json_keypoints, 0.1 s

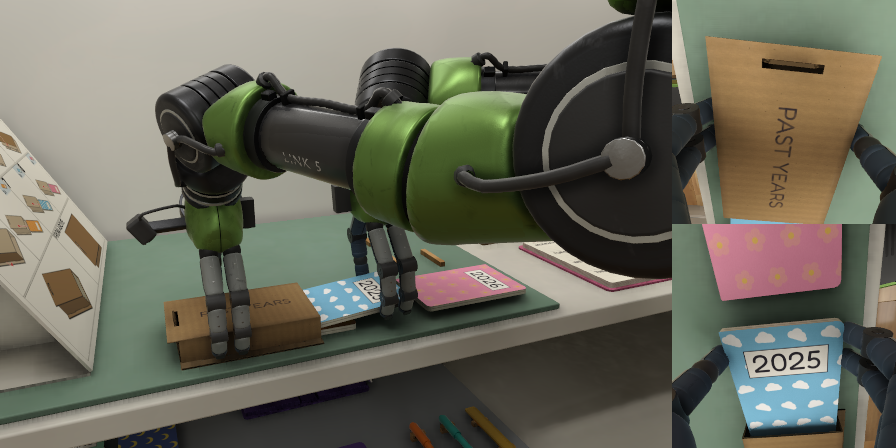R 474 152 37, -1 -7 -100, -99 14 0, 83, tips 0 -51 145, 12 50 146, -12 50 147. L 500 336 28, 0 0 -100, 99 -13 0, 93, tips 0 55 145, 12 -55 146, -12 -55 146. Base. Camera -37 465 300, 85 -43 -29, -46 -89 -2
{"right": {"points": [475.5, 159.9, 157.0, 525.3, 144.3, 37.2, 423.0, 158.8, 37.4], "thumb": [0.0, -50.5, 145.3], "index": [11.5, 49.8, 146.4], "middle": [-11.5, 49.9, 146.6]}, "left": {"points": [500.9, 335.5, 148.3, 556.4, 328.1, 28.0, 444.3, 342.9, 28.6], "thumb": [0.0, 55.4, 145.4], "index": [11.5, -54.7, 146.3], "middle": [-11.5, -55.0, 146.3]}, "base": [0.0, 0.0, 0.000]}

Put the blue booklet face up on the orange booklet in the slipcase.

{"right": {"points": [480.1, 191.2, 153.3, 523.1, 181.7, 33.3, 435.7, 194.1, 33.5], "thumb": [0.0, -30.9, 144.4], "index": [11.5, 32.3, 146.1], "middle": [-11.5, 33.4, 146.3]}, "left": {"points": [500.8, 335.6, 148.2, 549.1, 329.1, 28.0, 451.6, 342.0, 28.4], "thumb": [0.0, 43.0, 146.0], "index": [11.5, -44.1, 146.8], "middle": [-11.5, -44.9, 146.7]}, "base": [0.1, -0.1, 0.000]}
